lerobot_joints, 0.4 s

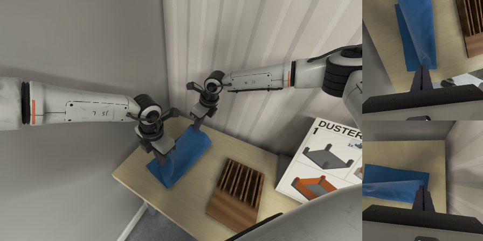R joints 96 47 -117 87 -87 56 13, 556 -274 88, 19 10 -98, 44 -90 0, 2. L joints 103 -5 -123 80 -69 57 13, 442 -72 97, 2 -6 -100, -89 -45 1, 2. Torso joints 364. Base. Head -22 44. Camera 146 -31 587, 67 -27 -70, -38 -93 0
{"right_j1.pos": 95.8, "right_j2.pos": 46.7, "right_j3.pos": -116.8, "right_j4.pos": 86.6, "right_j5.pos": -87.0, "right_j6.pos": 55.7, "right_j7.pos": 12.8, "right_grip.pos": 1, "left_j1.pos": 102.9, "left_j2.pos": -5.3, "left_j3.pos": -122.5, "left_j4.pos": 79.5, "left_j5.pos": -68.9, "left_j6.pos": 56.8, "left_j7.pos": 12.5, "left_grip.pos": 1, "t1.pos": 363.7, "forward.pos": 0.0, "left.pos": 0.0, "turn_left.pos": 0.0, "pan.pos": -22.0, "tilt.pos": 44.1}

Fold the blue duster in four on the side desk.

{"right_j1.pos": 92.0, "right_j2.pos": 41.3, "right_j3.pos": -115.9, "right_j4.pos": 78.7, "right_j5.pos": -85.5, "right_j6.pos": 54.9, "right_j7.pos": 10.7, "right_grip.pos": 0, "left_j1.pos": 98.6, "left_j2.pos": -4.7, "left_j3.pos": -123.6, "left_j4.pos": 73.5, "left_j5.pos": -69.8, "left_j6.pos": 56.6, "left_j7.pos": 6.1, "left_grip.pos": 0, "t1.pos": 363.7, "forward.pos": 0.0, "left.pos": 0.0, "turn_left.pos": 0.0, "pan.pos": -22.1, "tilt.pos": 44.1}
